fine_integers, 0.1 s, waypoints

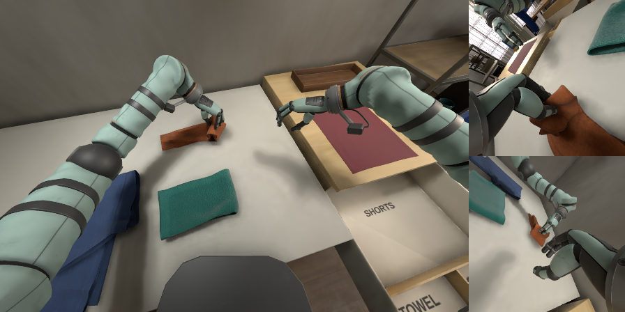R 537 -157 892, 9 24 -97, 31 91 26, 30, tips 12 18 104, 18 61 105, 3 61 105. L 601 68 821, 0 -3 -100, 16 99 -3, 4, tips 12 -27 105, 18 -43 106, 3 -43 106. Base. Head 0 42. Camera 214 -1 1232, 54 0 -84, 0 -100 0
53663,-15707,89212,5071,30285,3953,2994,1246,1820,10438,1808,6063,10516,333,6085,10537,60054,6799,82123,2545,31308,-493,375,1168,-2666,10489,1797,-4326,10584,264,-4274,10588,0,0,0,-10,7317

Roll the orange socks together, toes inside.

53660,-15690,89214,5070,30285,3933,2975,1234,1833,10438,1811,6057,10518,333,6174,10486,60082,7145,82063,1862,31282,-1432,0,1700,-6045,8835,1522,-2080,9373,448,-3067,9886,5,-8,-4,-18,7286
